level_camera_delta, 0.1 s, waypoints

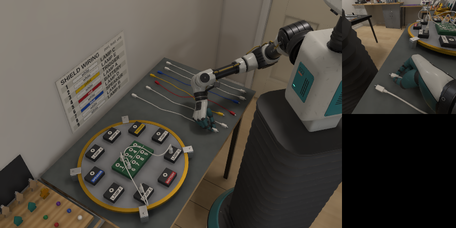R 191 1128 987, 53 79 -32, -51 0 -86, 0, tips 17 36 125, 16 57 125, 6 44 67, -9 40 59, -21 39 54. Base. Camera 1142, 0 72 69, 100 0 0

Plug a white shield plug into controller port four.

R495485501501499500500t500516494i503485495m500500496r500501498l500501498 B500500500
